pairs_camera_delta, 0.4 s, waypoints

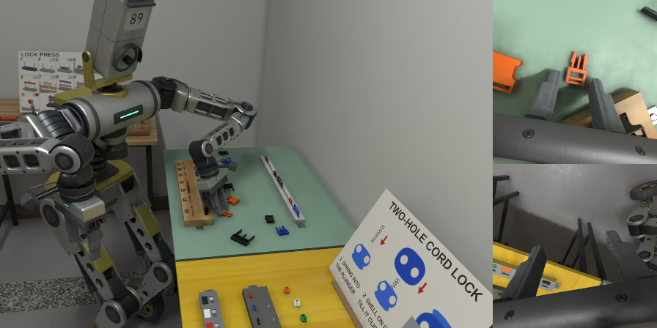R -334 167 877, -7 89 45, -76 -34 56, 70. L -81 145 1401, 29 91 28, -41 39 -82, 34. Base. Camera 790, 7 -89 -45

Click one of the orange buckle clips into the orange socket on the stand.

L: position x=+2 y=+7 z=+2 rotation rx=-0.1 ry=+0.0 rz=+0.0 | base forward=+0 left=+0 turn_left=+0.0
